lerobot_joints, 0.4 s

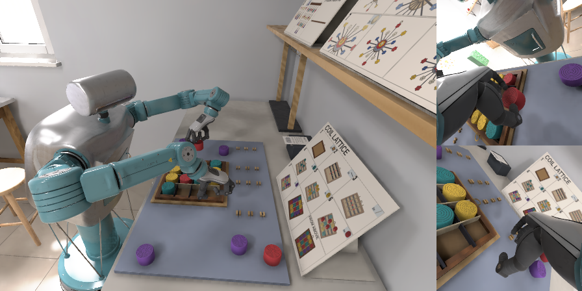R joints 149 47 -118 106 90 -53 42, 631 -188 73, 0 1 -100, 94 33 0, 33, tips 16 14 109, 15 80 110, 6 44 74. L joints 119 33 -76 85 131 -98 -71, 519 120 93, -1 0 -100, 68 73 0, 25, tips 16 -20 107, 16 -75 108, 6 -44 64. Torso joints 71. Base. Camera 690 -771 616, -8 86 -51, 100 10 1
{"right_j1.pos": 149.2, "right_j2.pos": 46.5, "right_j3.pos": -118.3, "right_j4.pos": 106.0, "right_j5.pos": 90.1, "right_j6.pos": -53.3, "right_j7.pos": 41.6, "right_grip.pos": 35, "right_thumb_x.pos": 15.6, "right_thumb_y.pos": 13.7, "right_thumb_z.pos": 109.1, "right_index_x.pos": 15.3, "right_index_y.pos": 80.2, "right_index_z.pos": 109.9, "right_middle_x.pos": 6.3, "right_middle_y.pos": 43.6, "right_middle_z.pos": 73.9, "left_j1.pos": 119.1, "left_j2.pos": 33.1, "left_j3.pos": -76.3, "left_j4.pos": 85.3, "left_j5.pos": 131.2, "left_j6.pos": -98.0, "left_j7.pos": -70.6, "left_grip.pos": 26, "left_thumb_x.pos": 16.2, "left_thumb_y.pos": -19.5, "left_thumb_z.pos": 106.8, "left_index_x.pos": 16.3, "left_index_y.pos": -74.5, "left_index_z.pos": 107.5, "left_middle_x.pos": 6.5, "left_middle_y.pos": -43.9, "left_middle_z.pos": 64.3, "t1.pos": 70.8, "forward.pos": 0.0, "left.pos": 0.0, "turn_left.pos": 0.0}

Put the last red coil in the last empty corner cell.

{"right_j1.pos": 145.4, "right_j2.pos": 43.1, "right_j3.pos": -120.7, "right_j4.pos": 87.6, "right_j5.pos": 89.4, "right_j6.pos": -54.8, "right_j7.pos": 42.6, "right_grip.pos": 34, "right_thumb_x.pos": 15.6, "right_thumb_y.pos": 13.5, "right_thumb_z.pos": 109.0, "right_index_x.pos": 15.2, "right_index_y.pos": 80.3, "right_index_z.pos": 109.9, "right_middle_x.pos": 6.3, "right_middle_y.pos": 43.2, "right_middle_z.pos": 73.4, "left_j1.pos": 120.1, "left_j2.pos": 16.4, "left_j3.pos": -78.1, "left_j4.pos": 70.7, "left_j5.pos": 128.7, "left_j6.pos": -95.1, "left_j7.pos": -70.5, "left_grip.pos": 10, "left_thumb_x.pos": 16.6, "left_thumb_y.pos": -25.1, "left_thumb_z.pos": 105.5, "left_index_x.pos": 17.3, "left_index_y.pos": -68.6, "left_index_z.pos": 105.5, "left_middle_x.pos": 6.5, "left_middle_y.pos": -44.6, "left_middle_z.pos": 63.2, "t1.pos": 72.8, "forward.pos": 0.0, "left.pos": 0.0, "turn_left.pos": 0.0}
